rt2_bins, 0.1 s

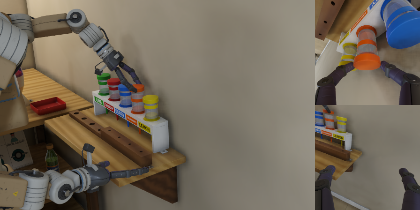R 329 -196 113, 94 26 -21, 29 -94 16, 126, tips 0 -74 146, 0 74 147. L 590 145 204, 45 -45 -77, 71 70 0, 49, tips 0 32 146, 0 -33 146. Base. Camera -221 -1208 741, 52 78 -36, 82 -57 -4

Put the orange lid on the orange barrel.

0 128 128 128 128 128 128 0 128 128 128 128 128 128 128 128 126 128 128 128 187 128 128 128 128 128 128 128 128 128
